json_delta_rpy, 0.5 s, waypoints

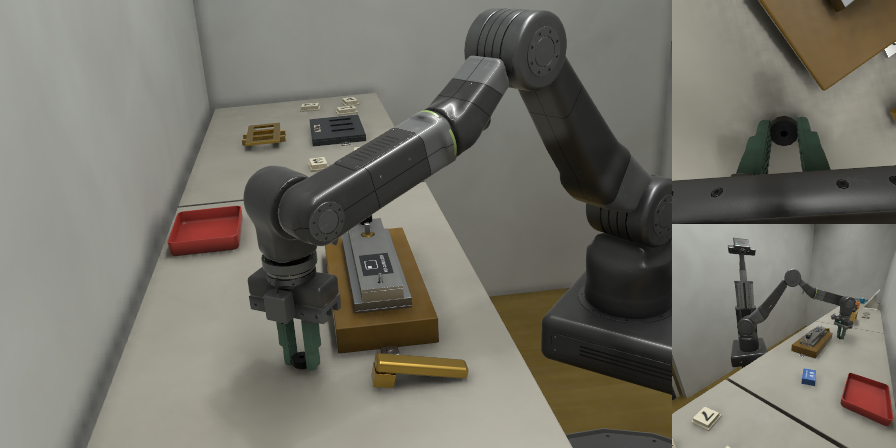R 307 595 866, 0 0 -100, -99 -15 0, 24. Base. Camera -263 1185 1394, 59 -71 -39, -79 -61 -9

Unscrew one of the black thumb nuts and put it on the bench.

{"arm": {"position": {"x": 0.3, "y": 0.1, "z": -2.0}, "rotation": {"roll": 0.0, "pitch": 0.0, "yaw": 0.2}, "grip": 0.37}}
